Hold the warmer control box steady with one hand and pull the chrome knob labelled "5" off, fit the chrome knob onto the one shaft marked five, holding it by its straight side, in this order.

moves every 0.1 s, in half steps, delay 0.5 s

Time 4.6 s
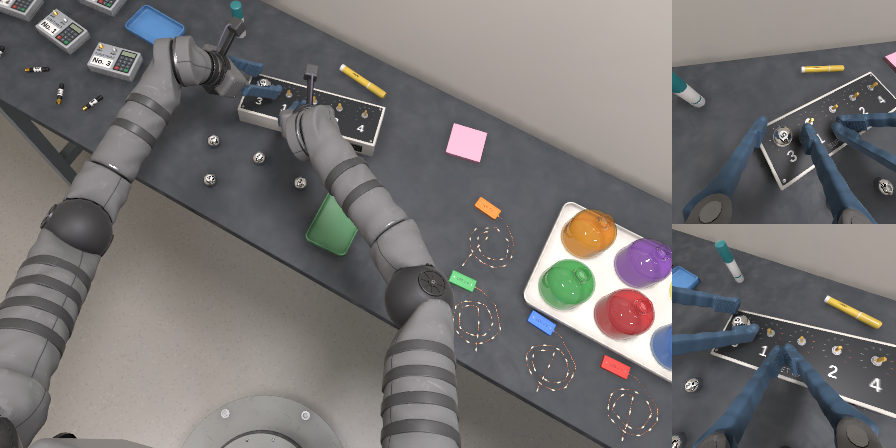C569 R489761409489574566599500516000e535700293 L471759424552576540561500420052e407710320

L499504504500500500460
hold
hold
L500504503500500500466
hold
hold
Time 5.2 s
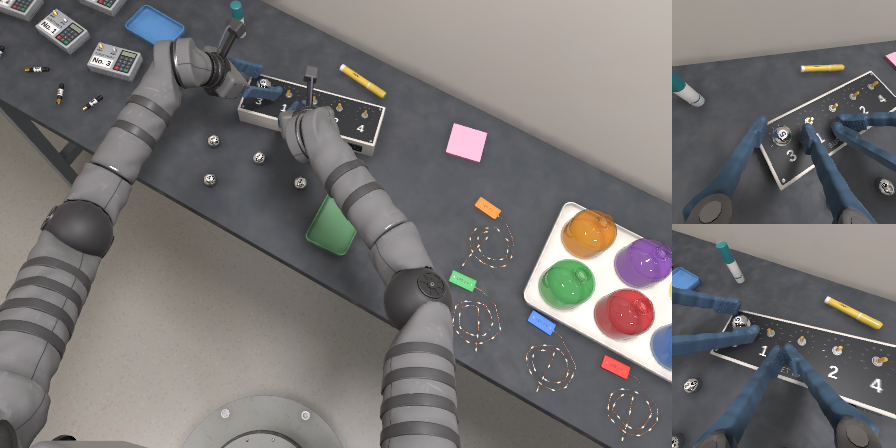C569 R489761409489573567599500516000e534701293 L471759424552575540561500421052e407710320

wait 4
L502496501
L502490501
L502482501
L502476501
L502468501
L502462501
L502458501
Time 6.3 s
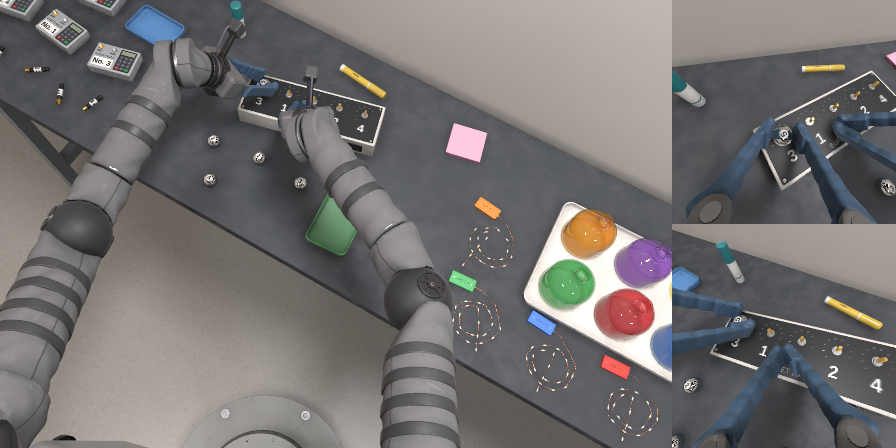C569 R489761409489573567599500516000e534701293 L471759424552575540561501421028e407710320

L502464501
L499484504
hold
hold
hold
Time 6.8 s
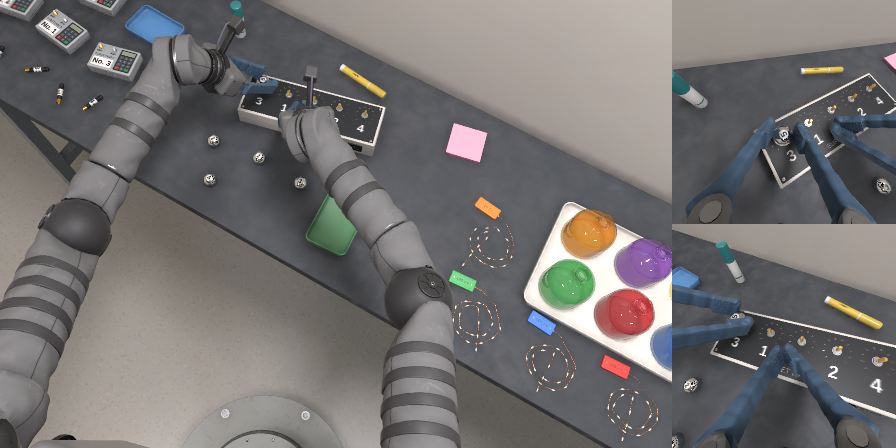C569 R489761409489573567599499516000e534701293 L471754424552575540561500421028e406709321

hold
hold
hold
L501506506
L500506507
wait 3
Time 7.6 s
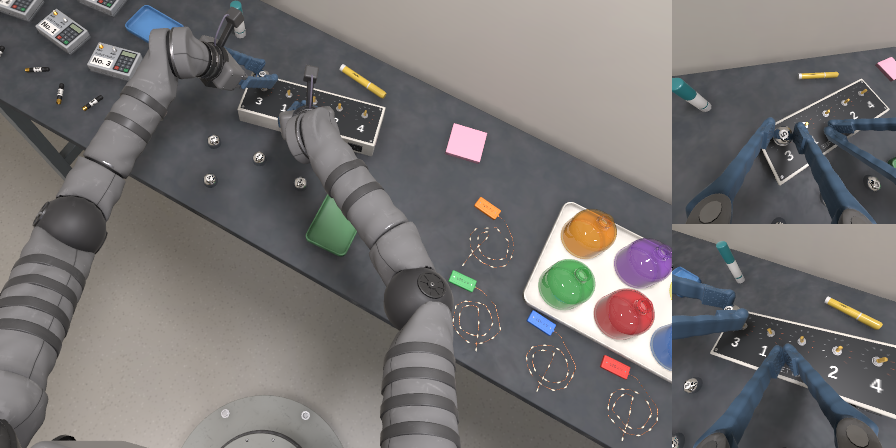C569 R489761409489573567599500516000e534701293 L471752424552575540561500421028e405708321

R500532500 L499504504500490500500
R501518498 L499504504500478500500e482512494
R501500498 L499504502500464500500e469516491
R503482500497500500500 L500502497500456500500e462512493
R510468497497494500500 L503500487500450500500e459506494
R522454494498488499500 L504500478498448499500e463498499
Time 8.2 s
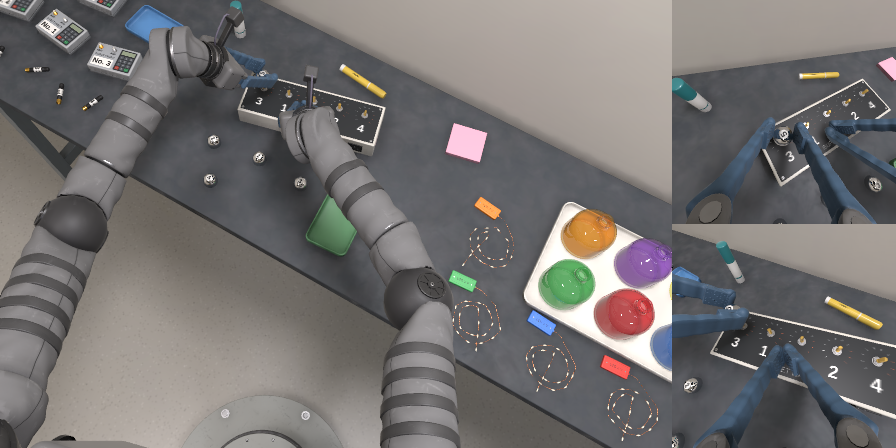C569 R489761409489573567599500516000e534701293 L471752424552575541561500421028e405708321

R546452490498480499500 L506500469498446499500e468490503
R565460484497474500500 L508500466498446499500e478480506
R583472481496470499500 L508500463500446500500e489472511
R590482478496468499500 L509502462500444500500e500452520
R593492478496468499500 L507502465500444500500e512432527
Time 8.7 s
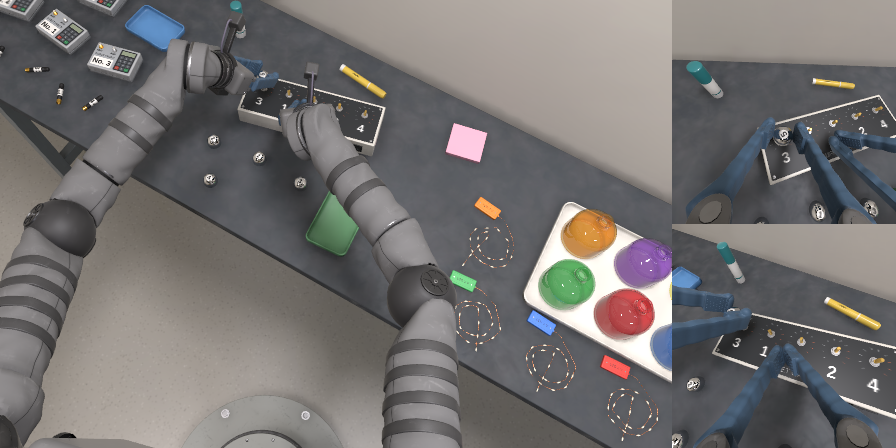C569 R490757409488574566598500518000e537699293 L471752423538575553581501441028e399710320

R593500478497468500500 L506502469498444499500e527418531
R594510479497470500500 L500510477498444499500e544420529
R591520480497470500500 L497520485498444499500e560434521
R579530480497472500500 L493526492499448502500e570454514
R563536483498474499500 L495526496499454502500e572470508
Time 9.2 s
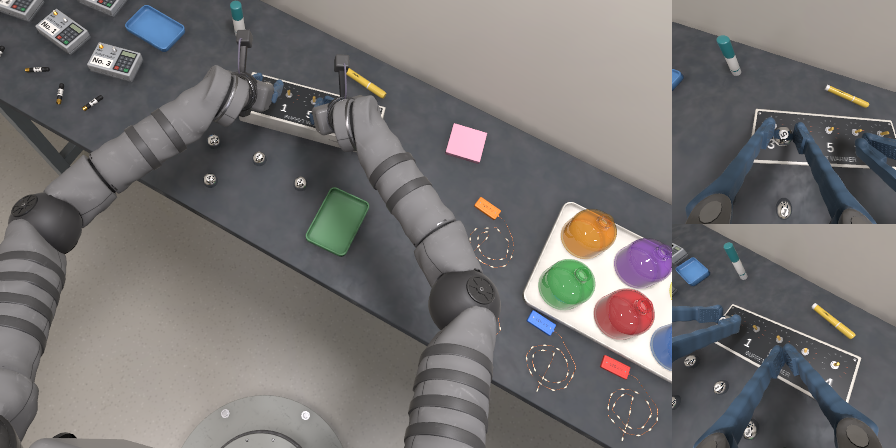C569 R504752406477576561593499536000e553697290 L473753417518575563596500473028e396704322

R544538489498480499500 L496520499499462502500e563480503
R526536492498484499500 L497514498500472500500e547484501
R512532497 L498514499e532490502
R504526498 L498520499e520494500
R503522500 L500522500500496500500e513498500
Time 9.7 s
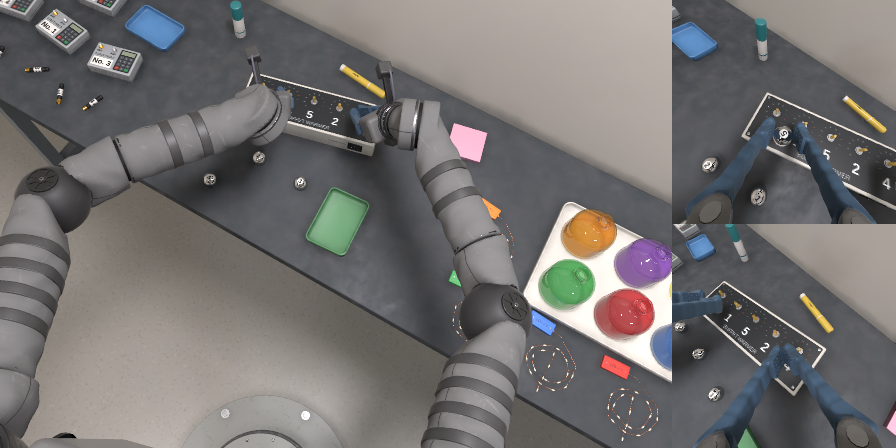C569 R519755402467577555586500552000e561698286 L472756414497576565600500505028e404694326

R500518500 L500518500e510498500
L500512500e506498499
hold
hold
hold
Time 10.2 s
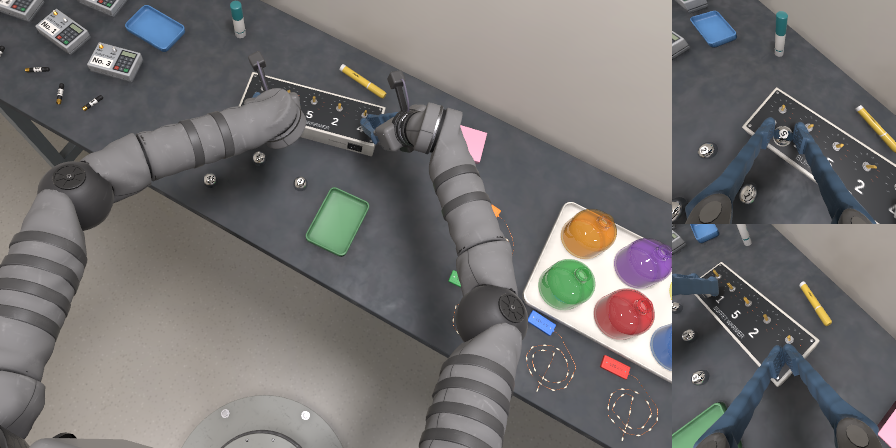C569 R524761401463577551581500559000e560700286 L472759413487576564598500520028e412691326

L500508500500500500516
hold
hold
hold
R503518500498500499500 L493508502497500500500
L496500502497508500500
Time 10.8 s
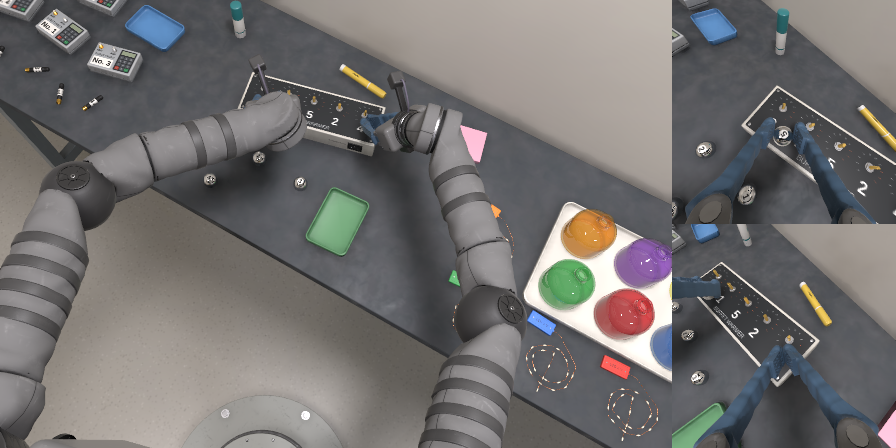C569 R524761401463577551581500559000e560700286 L472760413487575565598500520028e414690327

L498490503498516499500e471482505
L500484503500528500500e453472509
R500518500 L503478502502538501500e441462508
L504486501500546500500e434466507
L504492501501550498500e432476503
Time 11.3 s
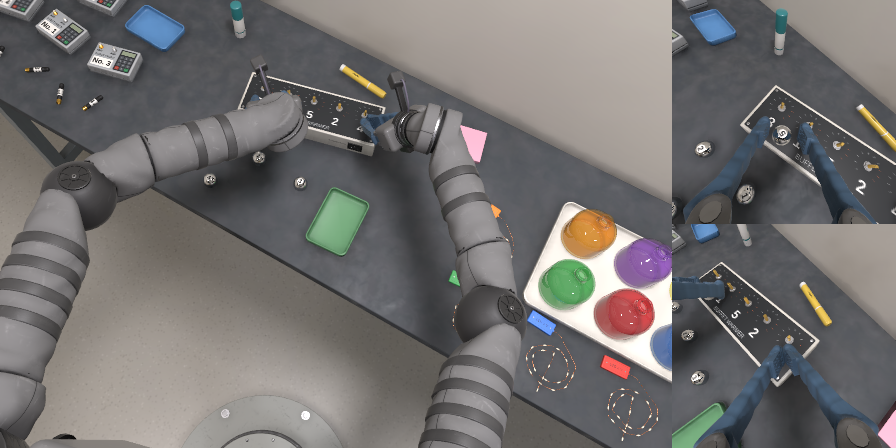C569 R524761401463577551581500559000e560700286 L473760413487575565598500520044e414690326

L503498500501550498500
L504500498501550498500
L503502500500550500500
L506502499500552500500
L504500501501552498500
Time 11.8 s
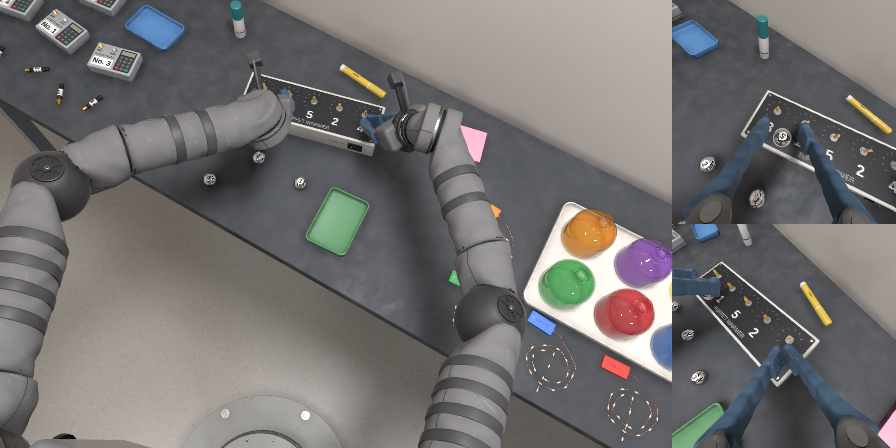C569 R524761401463577551581500559000e559700286 L473757413502575566600500496045e404684328

L506500499501552498500
L503500500501550498500
L503502500501550498500
L503504500500550497500
L503506500500550497500
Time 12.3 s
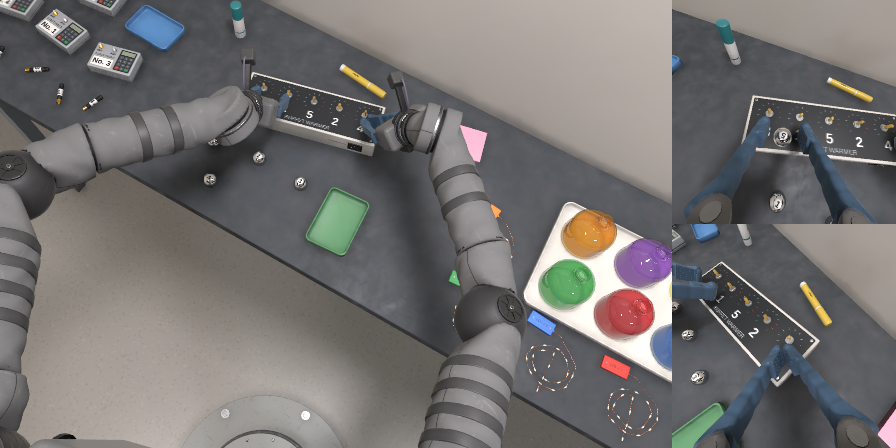C569 R524761401463578551581500559000e559700286 L473757413522575563594501467045e394684327

L503508500501550498500
L503506500501550498500
L503506500502548497500
L504504498502544497500
L504504498502536497500
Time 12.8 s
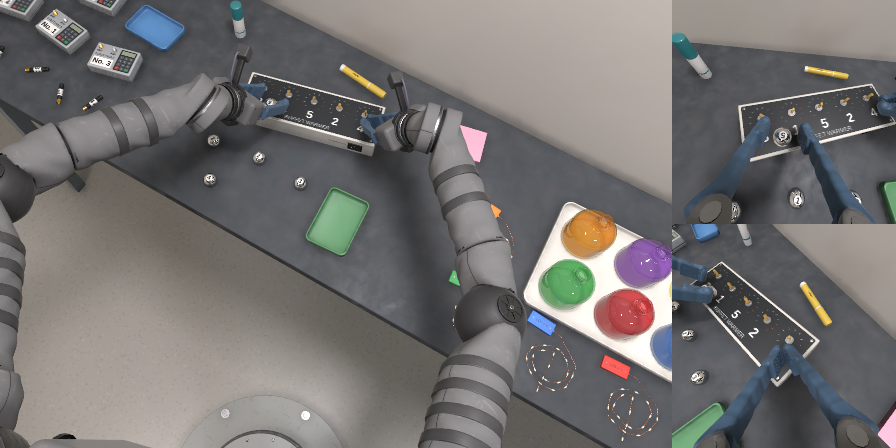C569 R524761401463578551581500559000e559700286 L474757413542574552578500438045e387685326

L504502498501526498500
hold
L501502498500508500500
L500502500
hold
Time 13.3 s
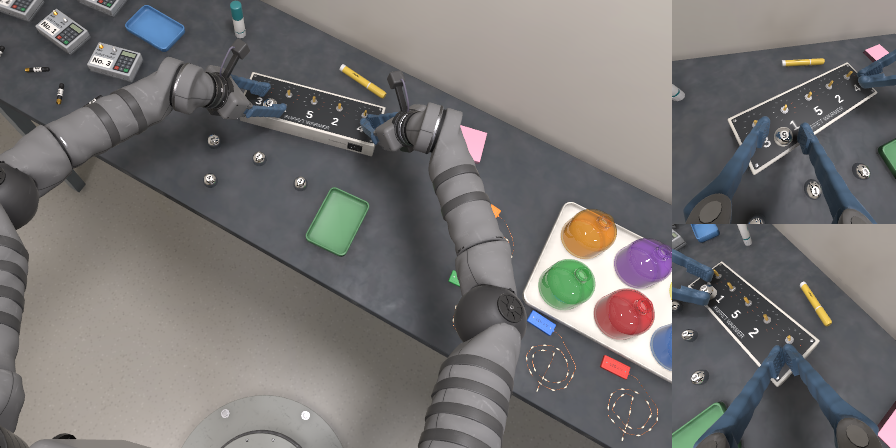C569 R524761401463578551581500559000e559700286 L475759412557573537554500416045e387691325

hold
hold
L499506502
L497512500
hold
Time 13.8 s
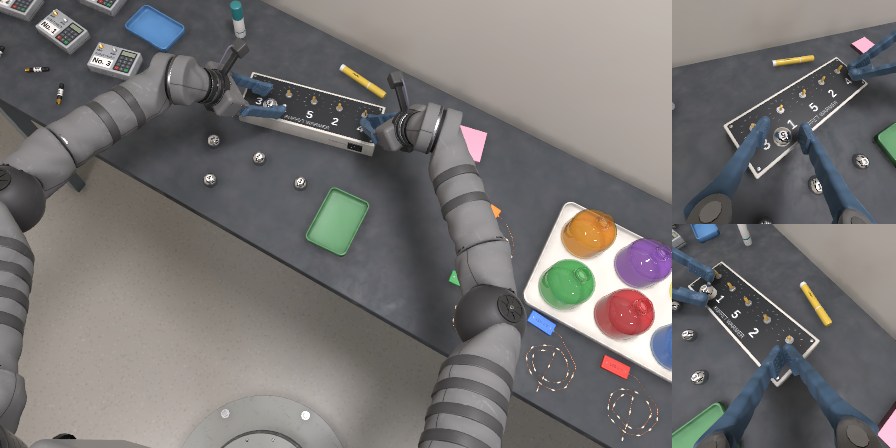C569 R524761401463578551581500559000e559700286 L475759412560573533548500412045e388692325

L499510502
hold
hold
hold
L502504501500500500490
L502504501500500500490
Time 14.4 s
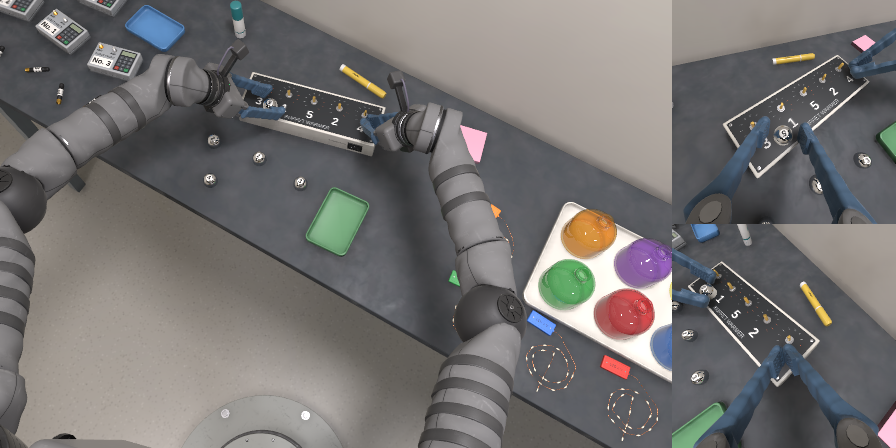C569 R524761401463578551581500559000e559700286 L474760412560573533548500412045e388693325

L502504501500500500490
L502504501500500500460
L502502501500500500490
L502502501500500500490
L502502501500500500490
L500502500500500500490
L500502500500500500490
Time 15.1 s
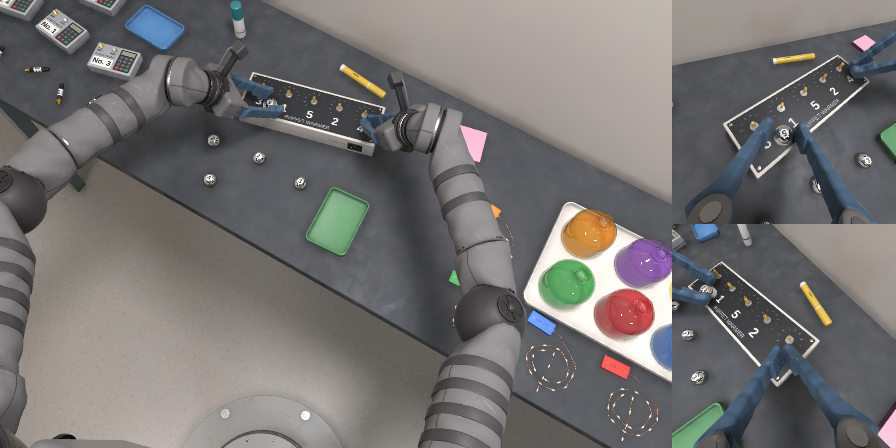C569 R524761401463578551581500559000e559700286 L474760412560573533548500412035e389693325

L499502502500500500490
hold
L500502503
hold
hold
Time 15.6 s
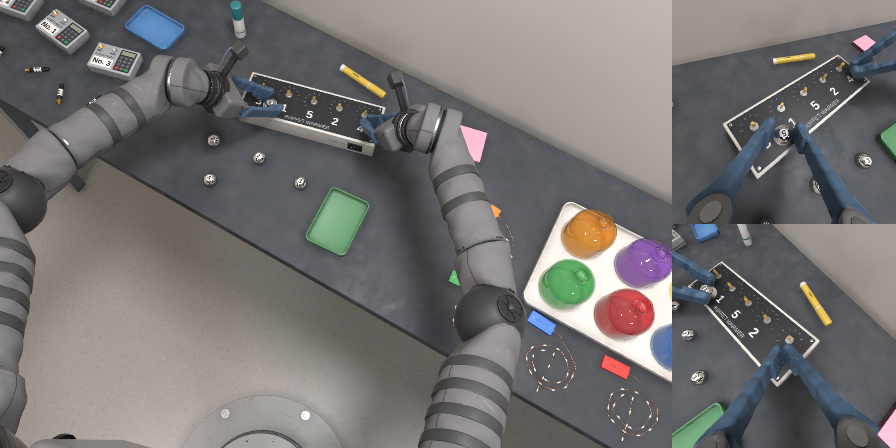C569 R524761401463578551581500559000e559700286 L475760412560573533548500412028e388693325

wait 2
L500482503500492500500
L502464501500482500500
L509452505500468500500
L521458506499460502500
L540472511497454500500
L556484516498452499500
L571492517500450500500
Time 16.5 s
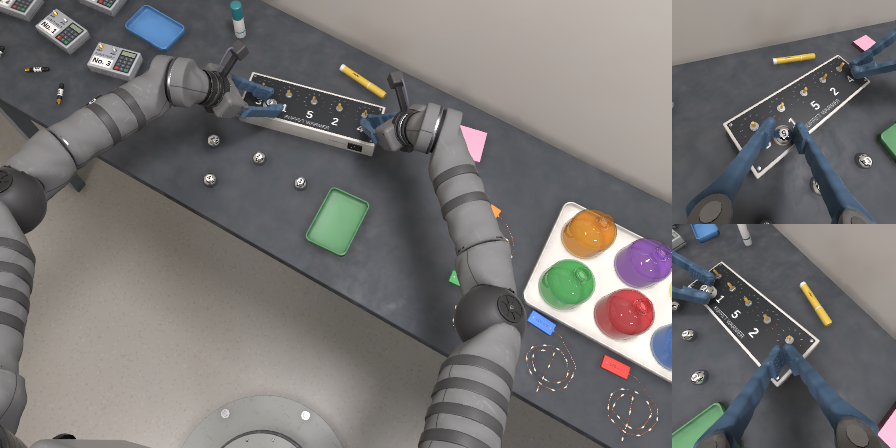C569 R524761401463578551581500559000e559700286 L474760412560573533548500412028e388692325

L578496520501450498500
L578498520502450501500
L574500519502448501500
L561502516502448501500
L546504513501448498500
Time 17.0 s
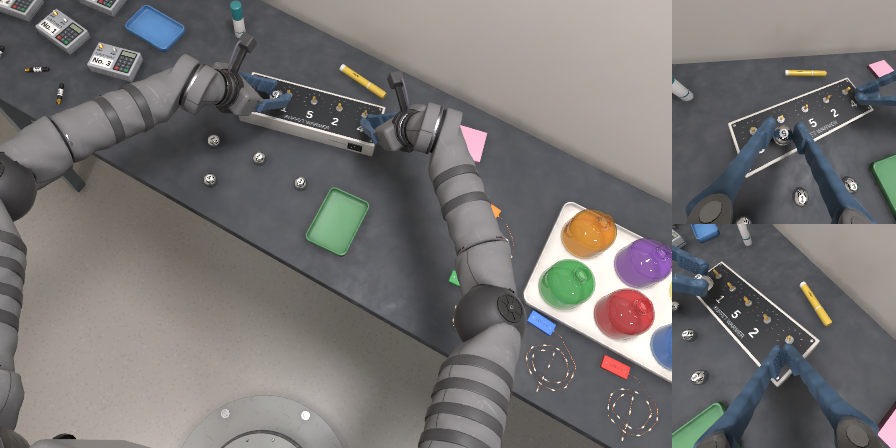C569 R524761401463578551581500559000e559700286 L480753414548574547570500429028e392683327

L525506510501452498500
L512508504501458498500
L503506502502466501500
L499506502502474501500
hold
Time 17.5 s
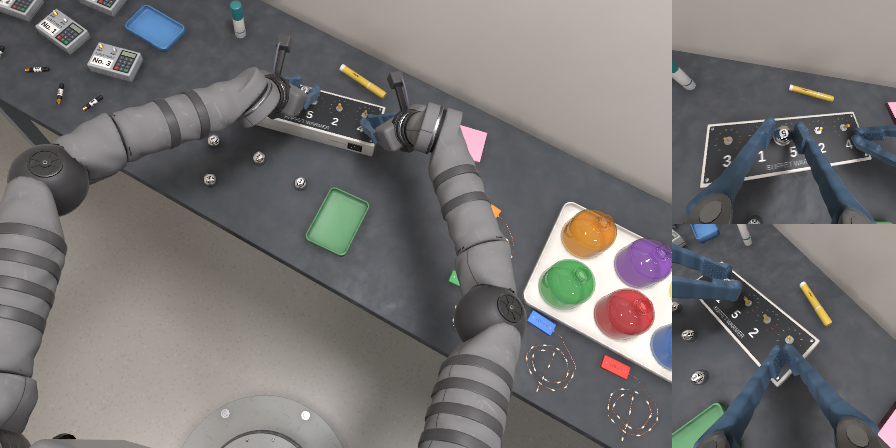C569 R524761401463578551581500559000e559700286 L493753417532574559588500452028e409682328

L500502500
hold
hold
hold
hold
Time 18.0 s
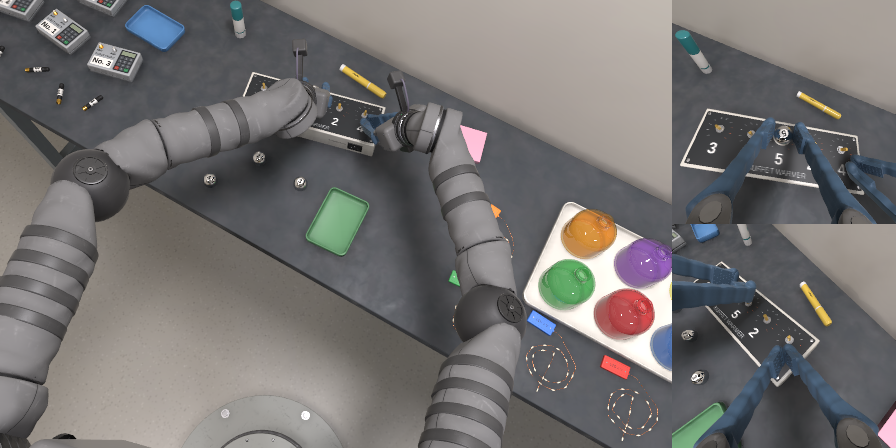C569 R524761401463578551581500559000e559700286 L496754418515573567598500478028e422682327

hold
L502500501
hold
L500500500
L500500500
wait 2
L500508500
L500512500498502499500
L500514500
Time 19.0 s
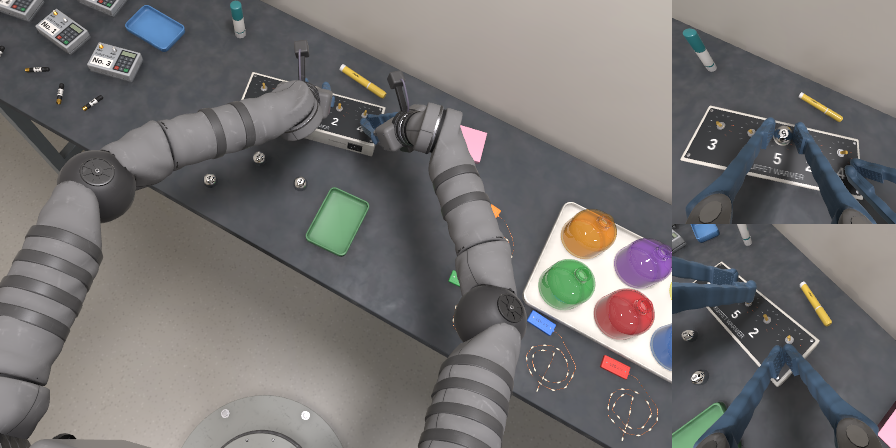C569 R524761401463578551581500559000e559700286 L496753417513573567598500481028e423682327

L500510500
hold
hold
hold
L502504501500498500500
L502506501500496500500
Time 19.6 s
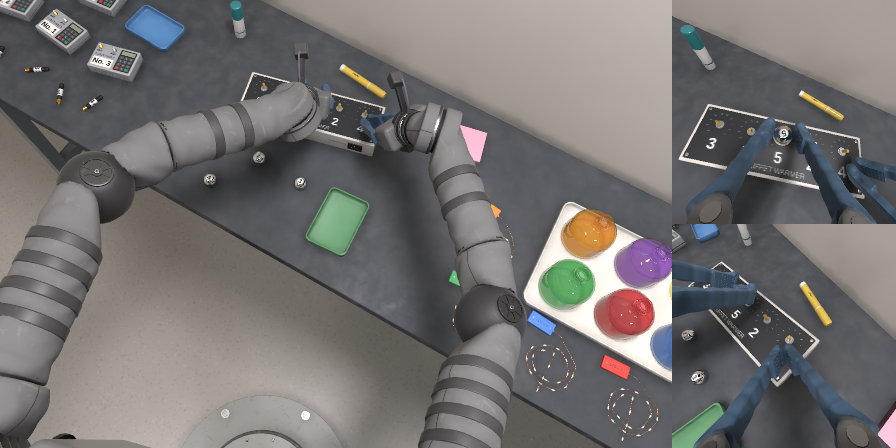C569 R524761401463578551581500559000e559700286 L496755417514573567598500480028e422683327

L502510501500492500500
L502512501500488500500
L500512500500482500500
L499512502499478502500
L499510502499476502500
L497510500499474502500
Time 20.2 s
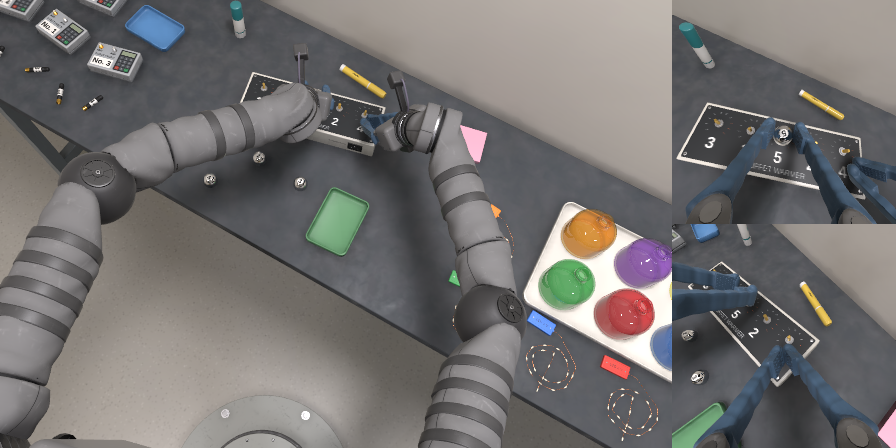C569 R524761401463578551581500559000e559700286 L496756417513573567598499481028e423683326

L497508500500476500500
L497508500500482500500
L500508500500488500500
L500508500
hold
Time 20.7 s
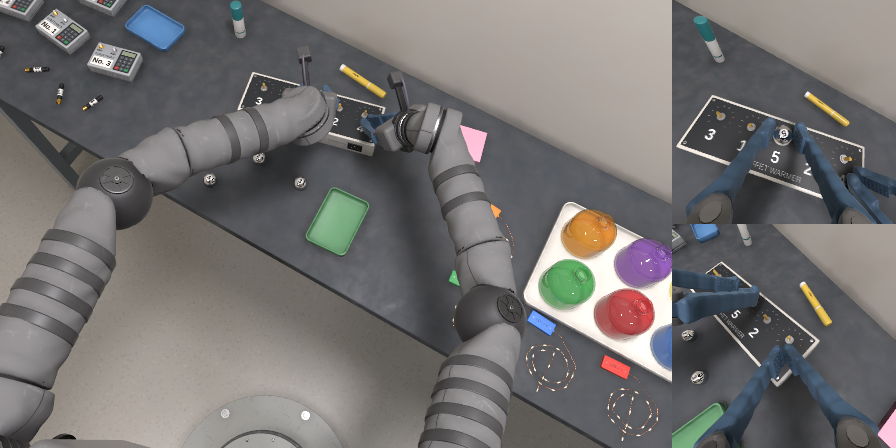C569 R524761401463578551581500559000e559700286 L496757417504573568600500495028e430684324

hold
hold
L500516500498506499500
L500524500498510499500
L500530500498510499500
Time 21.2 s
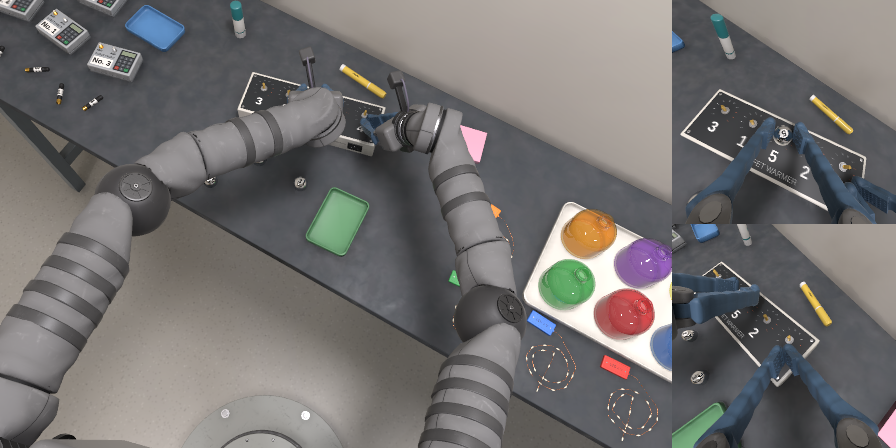C569 R524761401463577551581500559000e559700286 L496757417498573569600500503028e435685323

L500534500
L500536500
L500536500
hold
hold
hold
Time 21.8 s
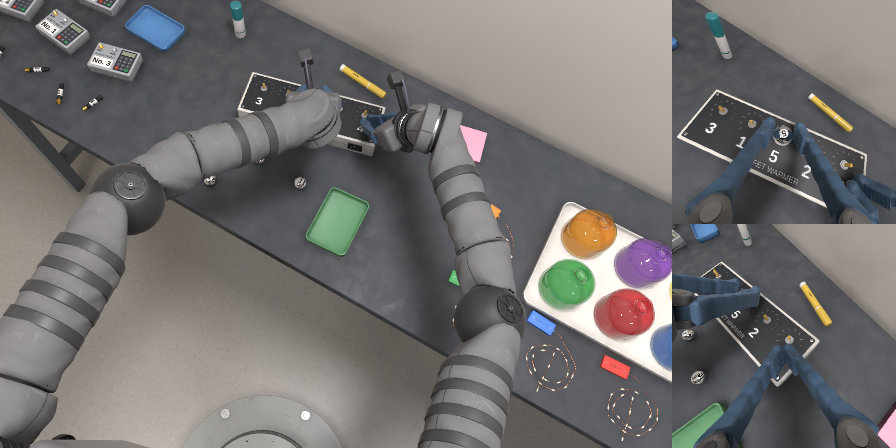C569 R524761401463577551581500559000e559700286 L496758417501573569600500499028e433685324

L500516500
L500506500
L500500500
L500496500
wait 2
R503518500
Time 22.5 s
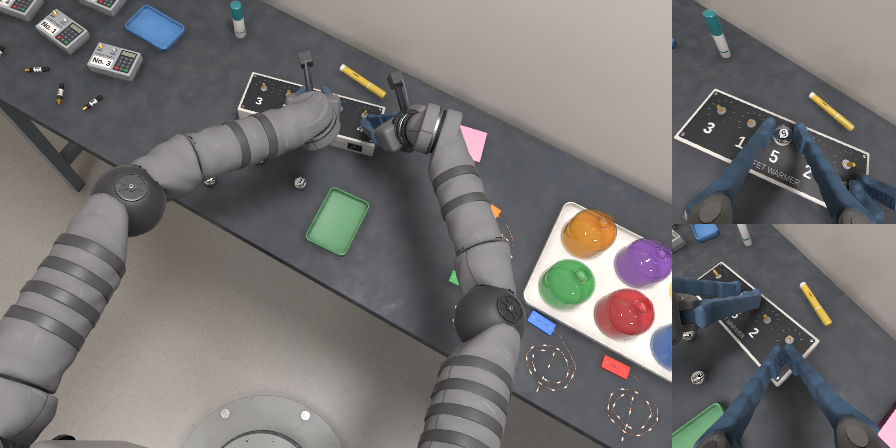C569 R524761401463577551581500559000e559700286 L496759417501573569600500499028e433686323

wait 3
L500498500500502500534
R501516498 L500500500
R501508498
R501498498
R504478495 L500494500500502500500
R509456489500500500540 L500484500500506500500
R517428478500500500540 L500466497500512500500
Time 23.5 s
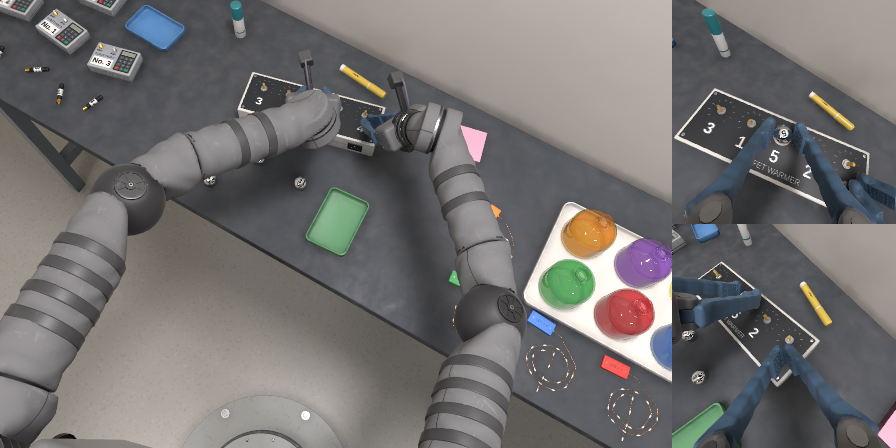C569 R524761401463578551581500559000e559700286 L496759417501573568600500498028e432686324

R527412465500500500540 L498450493500520500500
R535406451500500500540 L493430482500528500500
R542410442500500500540 L488414470500536500500
R543422437499498502517 L478410453500542500500
R541436441 L474416439497544500500
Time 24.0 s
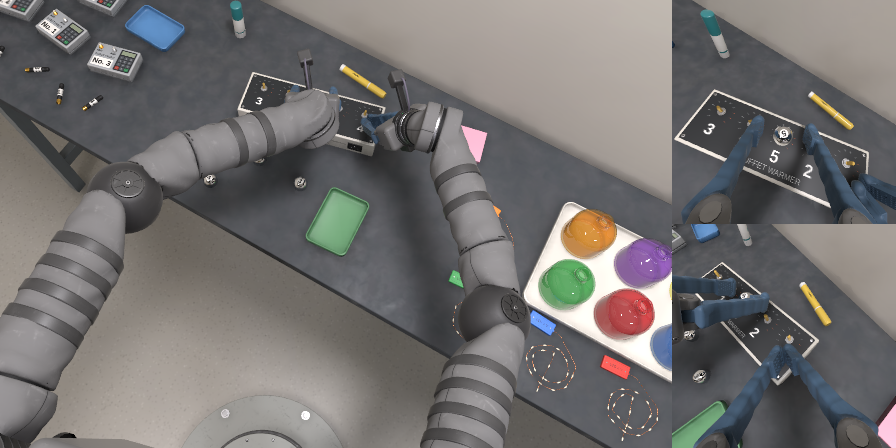C569 R525757400463578551581500559000e563698285 L496758417503573568600500496062e430684325

R533454450 L470430431497542500500
R527466462 L471444432497536500500
R516480477 L476460443498530499500
L480474457500522500500
L488486473
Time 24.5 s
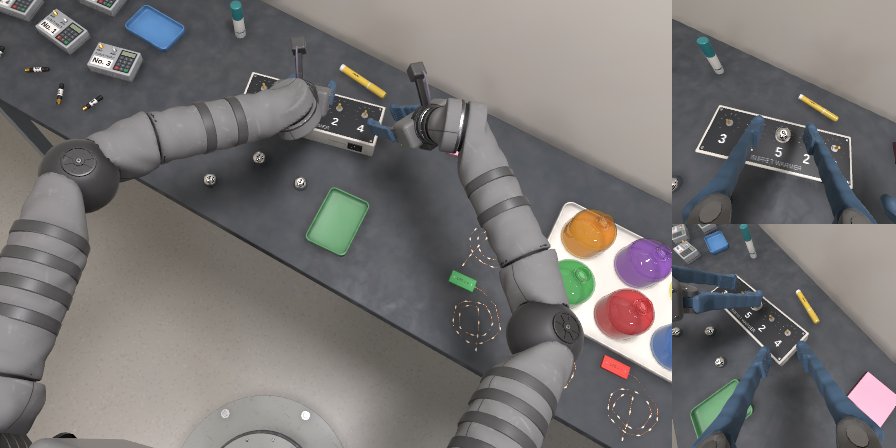C569 R532741391463578551581499559043e579691276 L494744412516573567597500476062e411673329

L494494485
hold
hold
hold
hold
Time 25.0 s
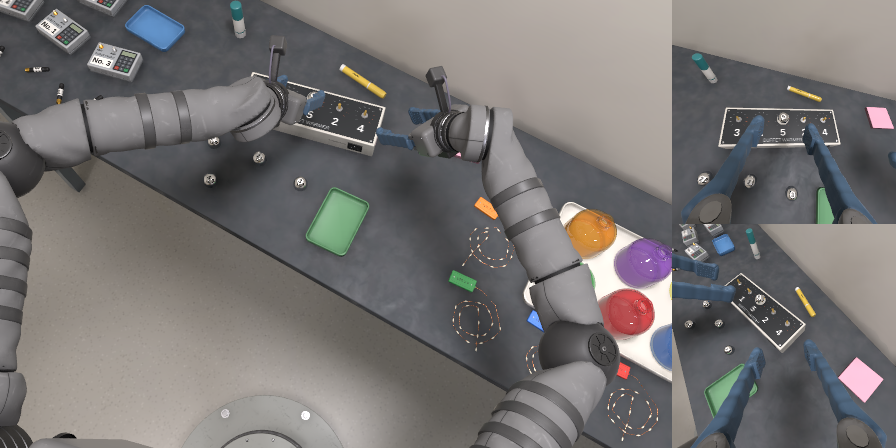C569 R536736385463577551581500559062e584689272 L489735402529573562590500457062e396668328

hold
hold
hold
hold
hold
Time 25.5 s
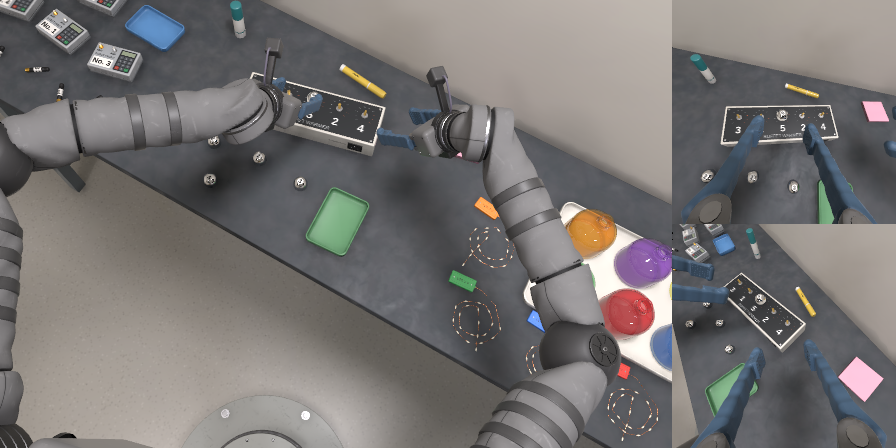C569 R536736385462578551580500559062e584689272 L488734400531573561589500455062e394667328

hold
hold
hold
hold
hold
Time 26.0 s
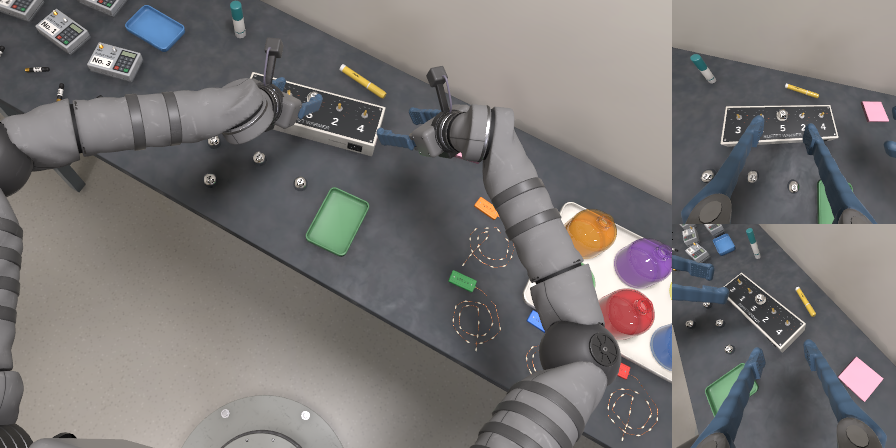C569 R536736385462578551580500559062e584689272 L488734400531573561589500455062e394667328

done
